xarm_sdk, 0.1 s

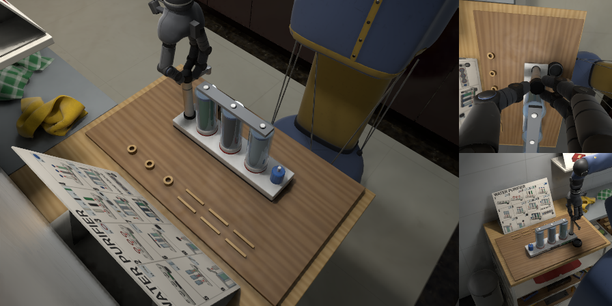R 615 -218 197, 0 1 -100, -100 8 0, 17, tips 0 -20 175, 15 20 177, -15 19 177. Camera 1069 230 760, -48 -32 -82, -60 80 4
arm.set_servo_cartesian([614.7, -218.2, 196.7, -180.0, 0.5, -94.3])
arm.set_gripper_position(97)
arm.move_thumb(0.0, -20.4, 175.3)
arm.move_index(15.2, 20.2, 177.4)
arm.move_middle(-15.2, 18.7, 177.2)

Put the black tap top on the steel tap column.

arm.set_servo_cartesian([614.0, -220.7, 194.8, -180.1, 0.5, -94.3])
arm.set_gripper_position(15)
arm.move_thumb(0.0, 1.1, 165.8)
arm.move_index(15.2, 2.9, 170.9)
arm.move_middle(-15.2, 2.3, 171.1)
